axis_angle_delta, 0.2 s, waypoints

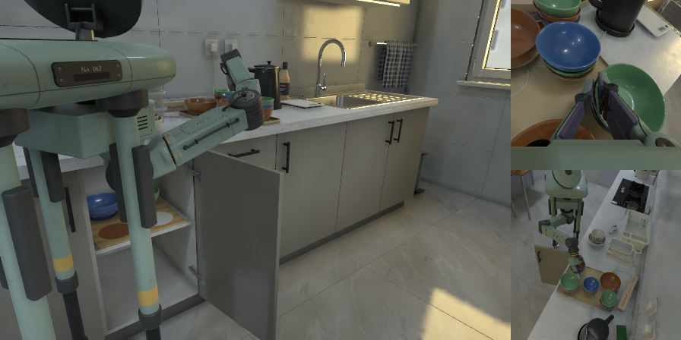R 967 49 937, 75 19 -64, 41 -89 22, 6. Base. Camera -393 -631 1150, 86 39 -34, 42 -91 2

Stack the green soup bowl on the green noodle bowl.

position: 0.1 0.0 0.1; rotation: -0.95 -0.33 0.00 1.3; gripper: 0.0
base: 0.0 0.0 0.0
